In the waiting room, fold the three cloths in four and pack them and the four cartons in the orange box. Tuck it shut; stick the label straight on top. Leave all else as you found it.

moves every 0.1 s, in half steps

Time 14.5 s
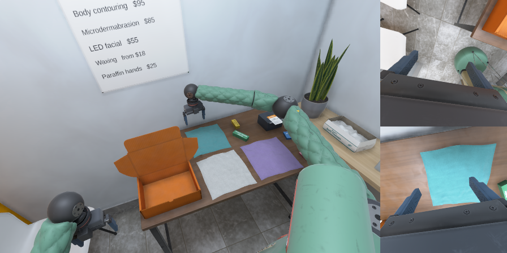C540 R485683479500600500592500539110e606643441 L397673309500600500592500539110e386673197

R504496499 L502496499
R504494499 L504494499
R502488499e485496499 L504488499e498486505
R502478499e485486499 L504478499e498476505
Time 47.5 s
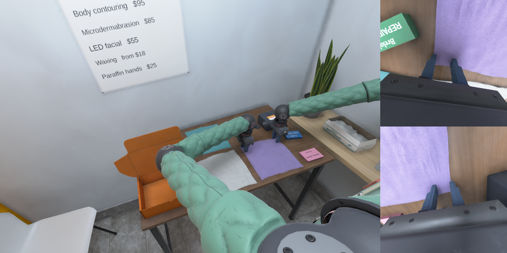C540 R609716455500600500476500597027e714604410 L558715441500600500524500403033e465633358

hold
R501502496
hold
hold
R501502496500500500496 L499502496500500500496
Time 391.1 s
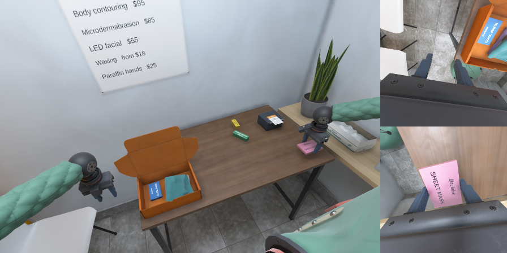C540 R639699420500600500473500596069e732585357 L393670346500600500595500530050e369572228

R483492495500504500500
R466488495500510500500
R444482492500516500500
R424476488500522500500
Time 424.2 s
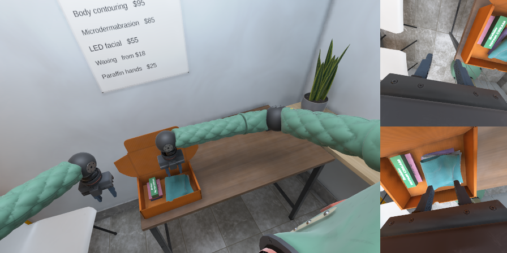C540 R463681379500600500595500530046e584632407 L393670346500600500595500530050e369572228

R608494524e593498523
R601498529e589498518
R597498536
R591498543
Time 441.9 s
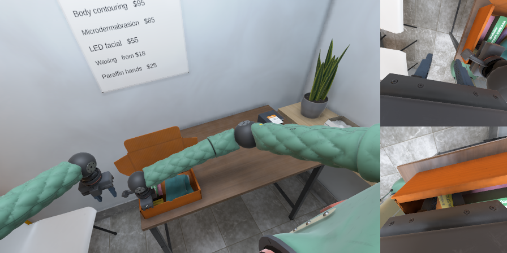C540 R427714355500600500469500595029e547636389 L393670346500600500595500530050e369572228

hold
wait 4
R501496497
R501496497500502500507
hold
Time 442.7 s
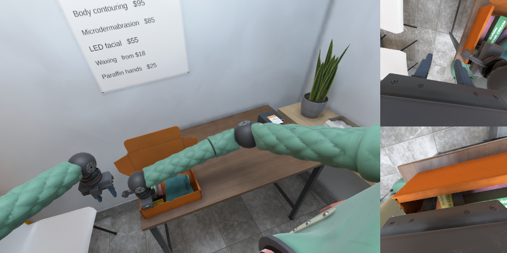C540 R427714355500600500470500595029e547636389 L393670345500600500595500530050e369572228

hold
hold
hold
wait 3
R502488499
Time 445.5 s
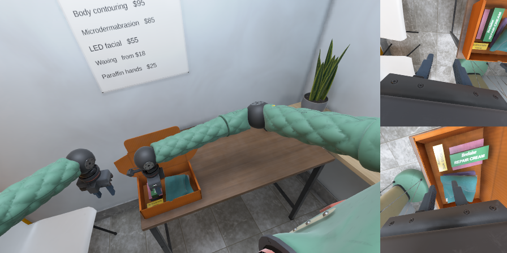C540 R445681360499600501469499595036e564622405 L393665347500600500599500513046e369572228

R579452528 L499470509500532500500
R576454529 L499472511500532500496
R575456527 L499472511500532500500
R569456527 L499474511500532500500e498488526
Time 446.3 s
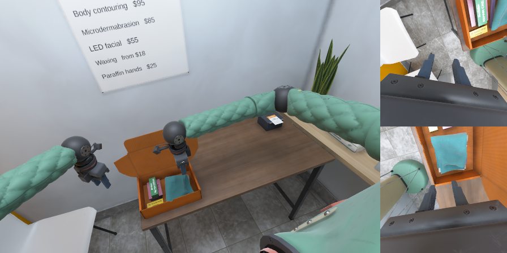C540 R474664372500600500469500595036e592613417 L392655352500600500595500467042e369569231

R561458536 L504476518500532500500
R558458539e554474515 L504476518500530500500
R556458544e556472515 L505474521500532500500
R552460547e551470512 L508474523500532500500
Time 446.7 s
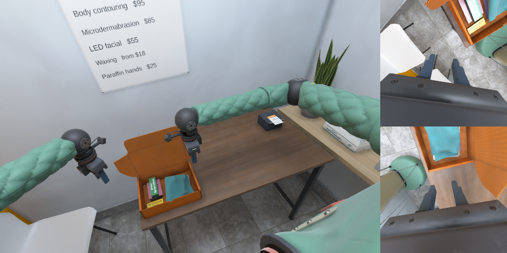C540 R485655380500600500469500595036e605608420 L392651356500600500585500447039e369567234

R546464548e548480509 L509478526500532500500
R537466546e536482507 L509480526500532500497
R526472544 L508484529500532500500e499488547
R514476542 L509486531500532500500e499488547
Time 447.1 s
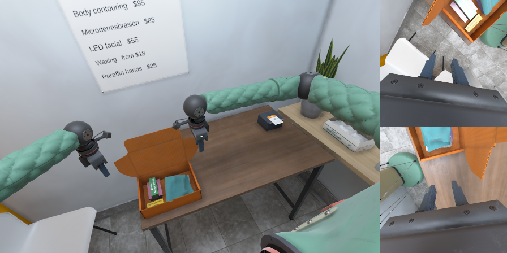C540 R493649390500600500469500595036e615603422 L393647362500600500570500429036e369565240

R500484538 L507490533501532502500e501488551
R490488539 L507492538501532502500
R482490544 L505492545500532500500
R476490553500500500497 L508492552500532500500
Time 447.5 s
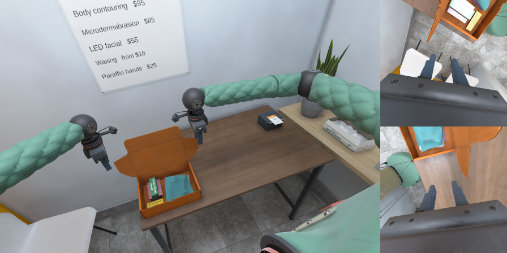C540 R491647398500600500469500595036e615601422 L394646370500600500552500414036e369563249

R475494555 L506496555502530499500
R475494555 L508496552502528499500
R478496546 L506496542500522500500
R485496531 L506494530501514502500
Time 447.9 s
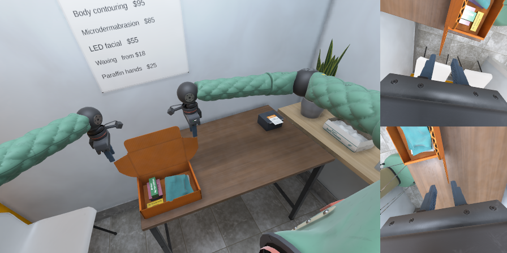C540 R486646409500600499469501595033e611600422 L395646380500600500535500406036e370562259

R494496513e483496500 L505494513501508502500e504496535
Le503494522
hold
hold
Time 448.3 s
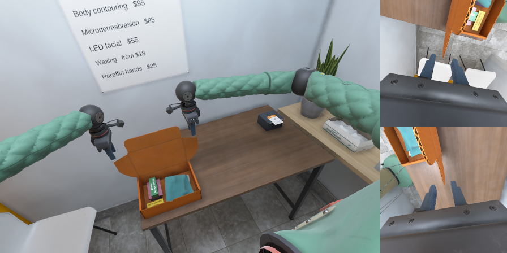C540 R485646412500600500469501595033e611599422 L395646383500600500530500405036e371561261

hold
hold
hold
L504498501
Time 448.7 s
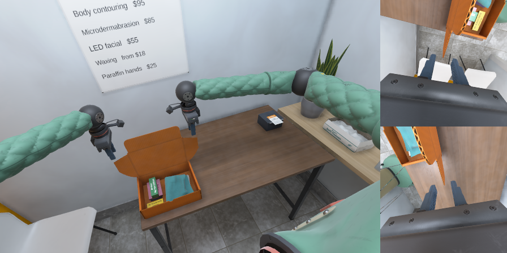C540 R485646412500600500469501595033e611599422 L395646383500600500530500405036e371561261

hold
hold
L501496497
hold
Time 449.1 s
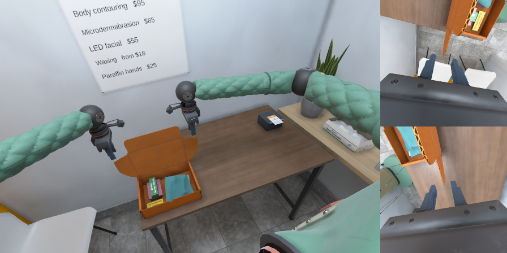C540 R485646412500600500469500595033e611599422 L395646383500600500530500405036e371561262

R504500499 L501500497500500500497
R504506499 L504504499
R504512499500502500497 L503510497
R504518499 L503518497500500500497
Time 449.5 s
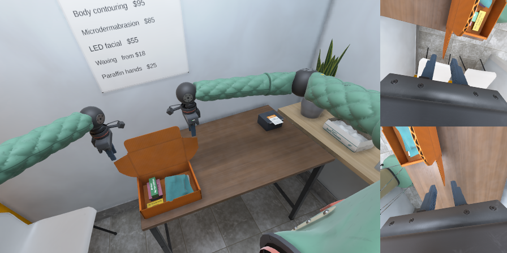C540 R485648412500600500469500595033e611600422 L395648383500600500530500405033e371562262

R503524497 L502524495500500500494
R503528497501500502495 L503526497
R503530497501500502492 L503528497502500499496
R504530499 L503528497
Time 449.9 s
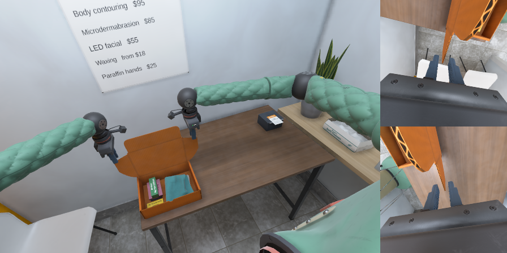C540 R485654411500600500470500595022e611603422 L395655383500600500530500405023e370564262

R502530499502500499497 L503528497500500500497
R502528499 L504526499
R504522499 L504522499e503506528
R504516499 L504516499
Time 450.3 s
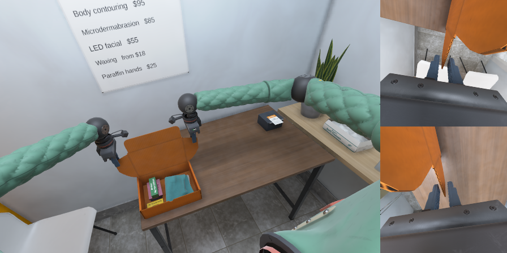C540 R485660412500600500470500595019e611606421 L395660382500600500530500405020e370566263

R504508499 L504506499
hold
hold
R502496499
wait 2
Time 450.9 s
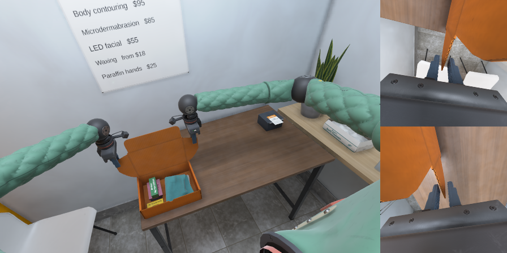C540 R485661412500600501470500595019e611607421 L395661382500600500530500405020e370566264

hold
hold
L504494499
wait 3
R502498499500500500495 L504496499500500500495
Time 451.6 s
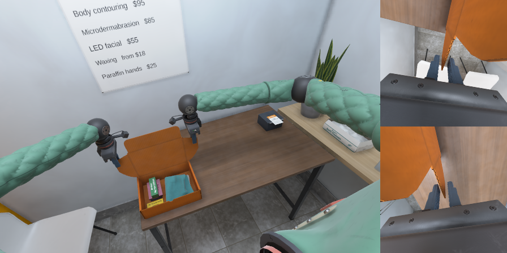C540 R485661412500600501470500595019e611607421 L395661382500600500530500405020e370566264

hold
L504496499500500500495
R503496497500500500496
L502496499500500500497
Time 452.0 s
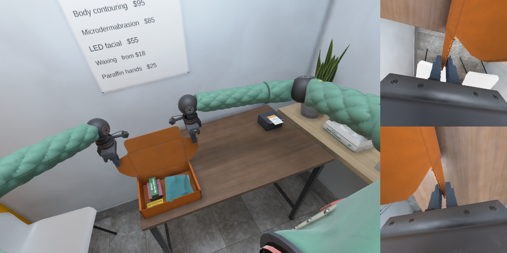C540 R485661412500600500470500595010e611607421 L395661383500600500530500405012e370566264

R504496499500500500497
L504496499501500502497
R502498499501500502497
hold
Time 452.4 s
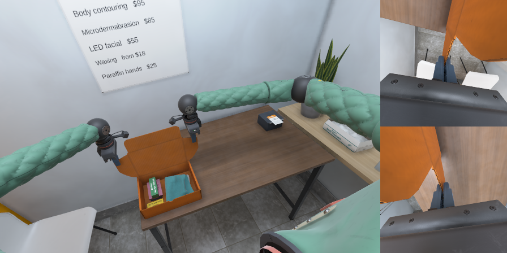C540 R485661412500600500470500595003e611607421 L395661383500600500530500405003e370566264

hold
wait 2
R502498499498500501505
hold
L504498499500500500500
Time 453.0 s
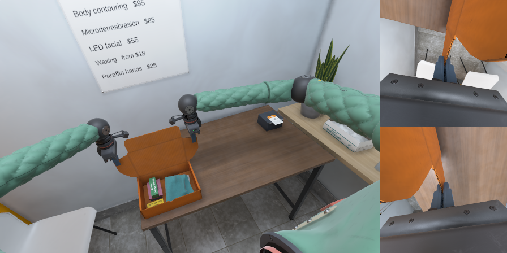C540 R485661412501600500469500595002e611607421 L395661383500600500531500405003e370566264

hold
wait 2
R503498497501504502500 L503498497500496500500
R504498494501508502500 L504498494500492500500
R504498492501514502500 L506498492500486500500
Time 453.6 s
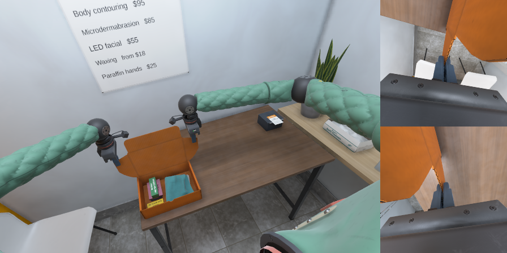C540 R485661411500600500473500596003e611607421 L395661382500600500534500406003e370566263

R505498490501518502500 L507498491500482500500
R504498488501520502500 L507498489500480500500
R504498488500522500500e491504499 L509498489500478500500
R504498488498524501500 L509498489500476500500
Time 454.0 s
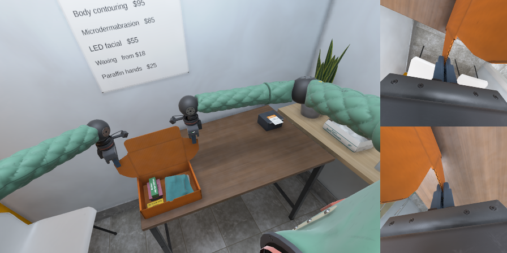C540 R485661409500600500487500599003e612608420 L396661380500600500547500412003e370566262

R504498488498524501500 L509498489500476500500
R502498487500524500500 L509498490500476500500
R502498487500524500500 L509498490500476500500e501498510
R502498487500524500500 L511498490500476500500
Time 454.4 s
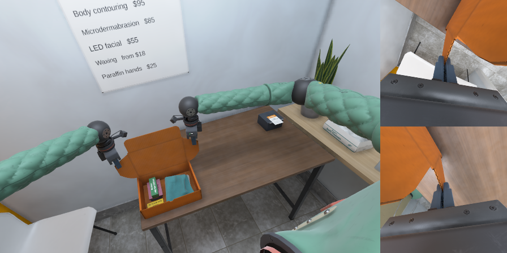C540 R486661407500600500504500600003e611609420 L398661378500600501561501421003e370566260

R502498487500524500500 L511498490500476500500
R500498487500524500500 L511498490498476501500
R500498487500522500500 L512498492500476500500
R500498487500522500500 L512498492500476500500
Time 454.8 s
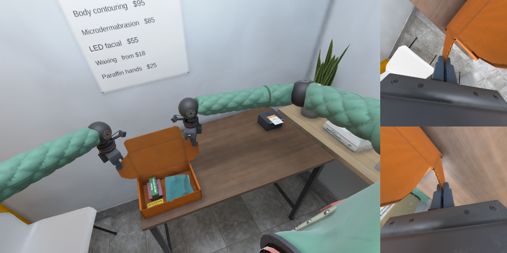C540 R485661405500600500521500598003e611611420 L399661376500600501574501433003e370566259

R500498487500524500500 L512498492500476500500
R498498488498524501500 L513496494500476500500
R498498488498522501500 L513496494500476500500
R498498488500522500500 L511498494500478500500
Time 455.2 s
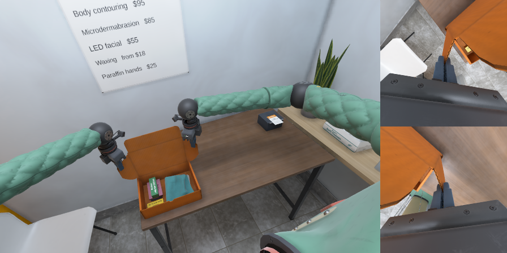C540 R485661403500600500536500593003e610613419 L401661375500600500584501445003e370567258

R498498488501520502500 L511498494500480500500e502500518
R499498490501516502500 L509498495500484500500e502498518
R499498492500510500500 L508498497500488500500
R501498496500506500500
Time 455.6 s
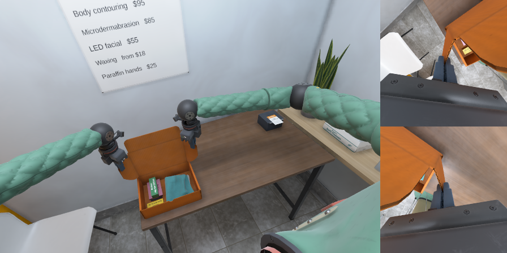C540 R484661401500600500546500589003e609614419 L402661374499600500589501454003e370566258

hold
hold
R501498497500504500500 L506498498500496500500
R499498496500508500500 L508498497500492500500
R497498492500512500500 L509498497500486500500
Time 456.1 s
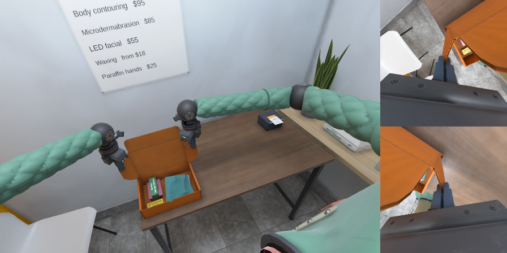C540 R484661401500600500549500587003e609615418 L403661374500600500590500456003e370566258

R497498491498516501500 L509498497500482500500
R496498489498520501500 L511498496499478498500
R494498489500522500500e484506497 L513498495499476498500
R494498489500524500500 L513498495500476500500
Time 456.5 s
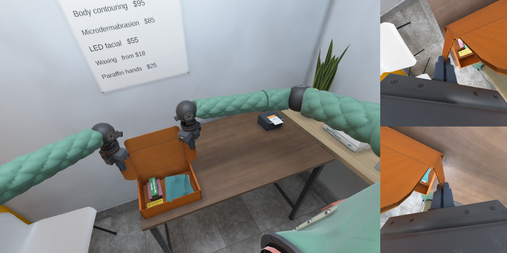C540 R483661399500600500560500580003e608616418 L404661374500600500595500470003e370567258

R494498489501524502500 L514498497500476500500
R494498489501522502500 L514498497500476500500
R492498490500522500500 L514498497500476500500
R493498492498522501500 L512498498500476500500e501498516
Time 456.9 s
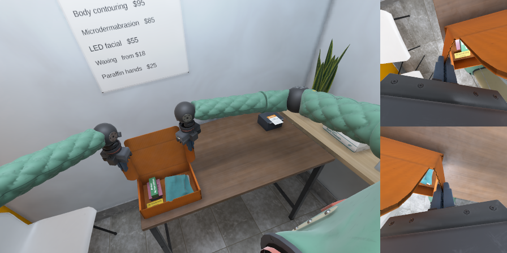C540 R481661397500600500573500569003e606617417 L407661373500600500599500486003e370567258

R492498490498522501500 L512498498500476500500e503496520
R495498491500522500500 L513498500500476500500
R493498492500524500500 L515498499500476500500
R493498492500524500500 L515498499500476500500
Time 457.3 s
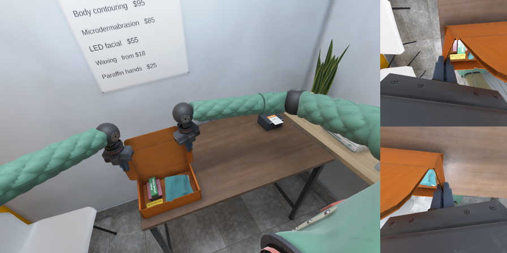C540 R480661396500600500583500556003e604619417 L409661373500600500600500503003e370566259

R493498492501522502500 L515498499500478500500
R493498492499522503500 L515498499500476500500
R491498493498522501500 L513498502500476500500
R491498493500524500500e481506494 L513498502500476500500
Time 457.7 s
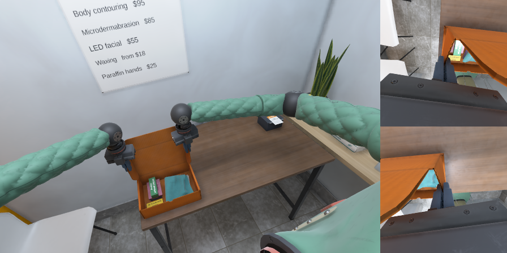C540 R478661395499600500590501543003e601621416 L411661373500600500598500517003e370567260

R492498494500522500500e482502496 L513498502500478500500
R492498494500522500500 L513498502500478500500
R494498494498520501500 L511498502500480500500
R496498495498514501500 L510498503500484500500
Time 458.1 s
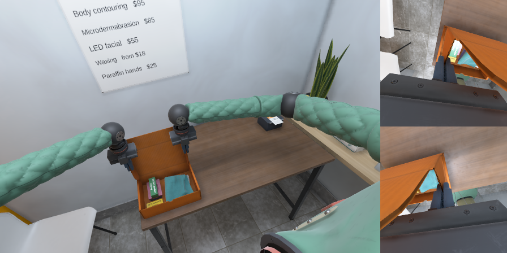C540 R475661394500600500596500527003e599622415 L413661374500600500594500534003e370566261

R497498497498510501500 L507498502500488500500
hold
hold
hold
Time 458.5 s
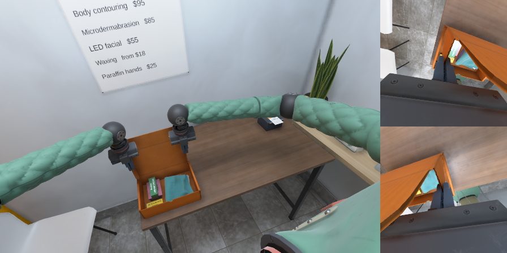C540 R475661394500600500597500522003e598623415 L414661374500600500592500538003e370567262

R502498495503500501500 L503498497503498501500
R504500492505500502500 L504500492506498500500
R506502487508500504500 L504502488510498503500
R507504485510500505500 L507504485512500504500
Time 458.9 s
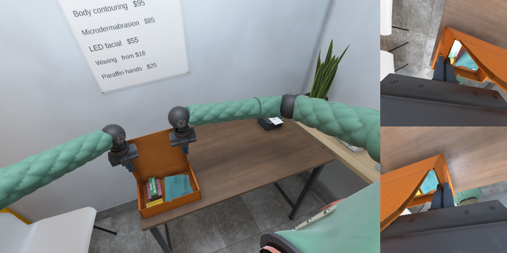C540 R475662392498600504597501523003e599623415 L414662373498600504592500539003e370567259

R509504482513502506500 L509506482514500504500
R509506482515502506500 L509506482514498504500e498504482
R509508482515500506500 L509508482515498506500
R509508482515500507500 L509508482515498506500
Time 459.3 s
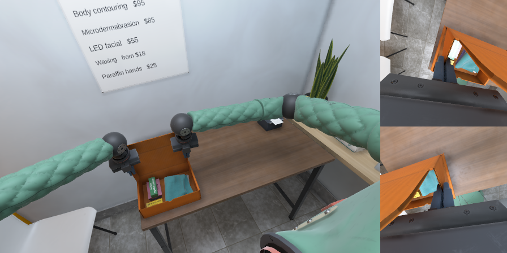C540 R476664389495599515597502523003e600623415 L415664369495599515592499539003e369568253

R509508482515500507500 L509508482517500505500
R509508482515502506500 L509508482517500505500
R509508482513502506500 L509508482514500504500
R509510482513502506500 L509510482514498504500
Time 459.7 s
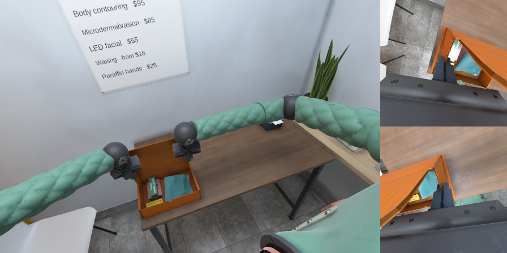C540 R477666385491596526597503522003e600624414 L417666366492596526592497539003e368571245

R507512485515500506500 L509510482515498506500
R507512485515500506500 L507510483515500506500
R507514485513500506500 L507510485514500504500
R507514485513500506500 L507510485514500504500
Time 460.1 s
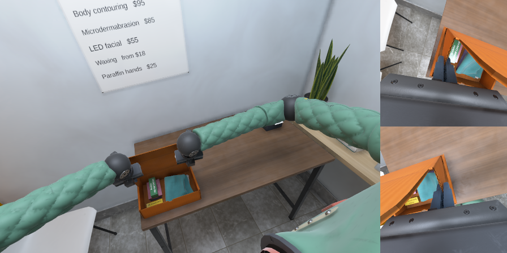C540 R478669383488592537597503523003e600625414 L417669363488592537592496538003e368574239

R507514485513500506500e493504498 L508510487512498504500
R506512487510502505500 L506510487512498504500
R505510490506502504500 L507506489510500503500
R506506492503500503500 L506504492505500502500
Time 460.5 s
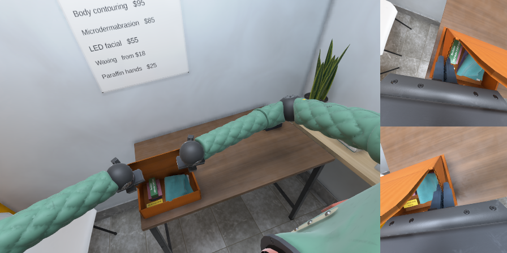C540 R479671381486588544597504523003e599625414 L418671361485588545592496538003e369577234

R504504494501500502500
hold
hold
hold
R502504495501500502500 L503500497502500499500
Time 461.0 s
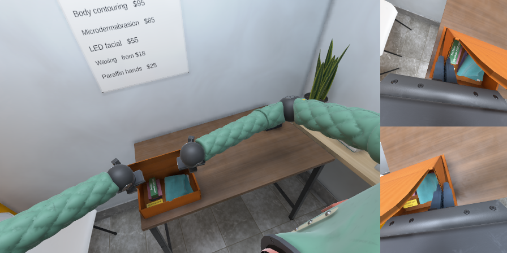C540 R479671380485588545597504523003e599625414 L418671361485588545592496538003e369577233

R504506492503500503500 L504502494504500501500
R507508489506500504500 L505506490508500504500
R506510487508500504500 L504508488510500503500
R508512487510500505500 L506510487512500504500
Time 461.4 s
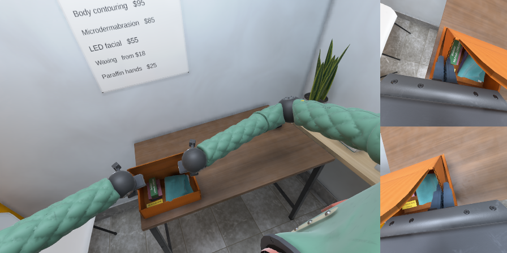C540 R480673379484585551597505524003e598626413 L419673359484585551593495538003e369578231

R508514487510498505500 L506512487512500504500
R508516487510498505500 L506514487513500506500
R506516487510500505500 L505514490512500504500e499504498
R507514489510500505500 L505512490512500504500e500504500
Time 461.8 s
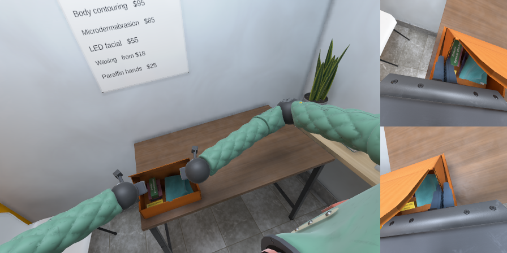C540 R481676376481579559597505525003e597628412 L419677357481578559593495536003e369581227

R507514491510500505500 L505512490510500505500e499508498
R506512494508500504500 L506508492508500504500
R504508494505500502500 L504506494505500502500
hold
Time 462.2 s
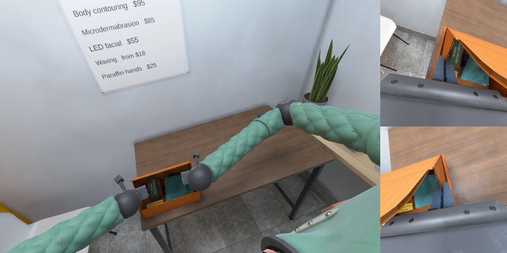C540 R481679375480574564597505525003e596629412 L420679356479574564593495536003e370582226

hold
L504496499499500498500
hold
hold
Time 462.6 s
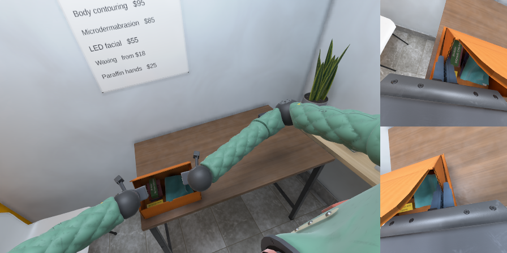C540 R481679375480574564597505525003e595629412 L420679356480574564593495535003e370582225

R503504497501500502500 L501500497501500502500
R503506497503498503500 L503502497503500503500
R504510494505498502500e496500499 L502506495507500502500
R504510494506498504500e493500498 L502508495508500504500
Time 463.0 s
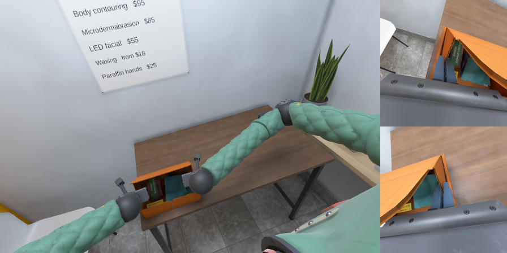C540 R481680375478572566596505526003e595629411 L420680355479571567594495535003e370583225

R504514494508498504500e492504496 L502510493508500506500
R506516494510498503500e494508496 L502512493510500505500
R506516494510498503500e492508494 L502512493511500507500
R506516494510498505500e492508494 L502512493511500507500
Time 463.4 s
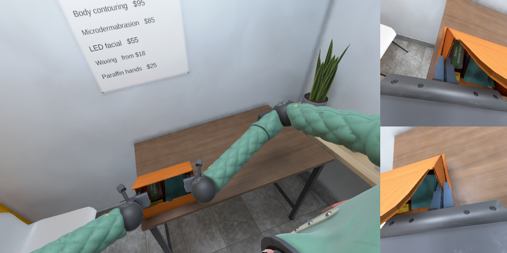C540 R482683374476565572596504528003e593630411 L420683354476565572594497534003e370586224

R504514494508498504500 L504512492510500505500
R504514494508498504500 L504510494508500504500
R504512494505500502500 L502508495505500502500
R505508496503500503500 L503504497505500502500
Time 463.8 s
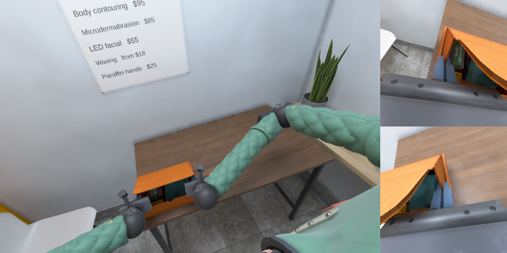C540 R482686373475559577596503529003e591631410 L420686353475559576594497533003e370588224

R503504497
hold
hold
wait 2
R504498494498500501510
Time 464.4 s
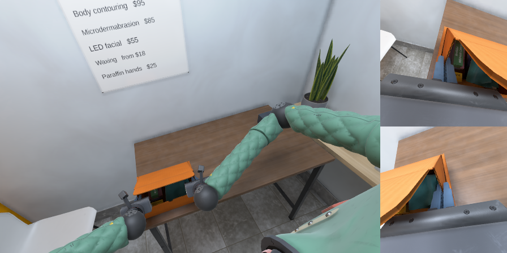C540 R482686373475559577596504529003e591631410 L420686353475559577594498533003e370588224

R506492487498500501511
R514476468e491498499
R519462451496498501500e487496498
R520466455491498505500
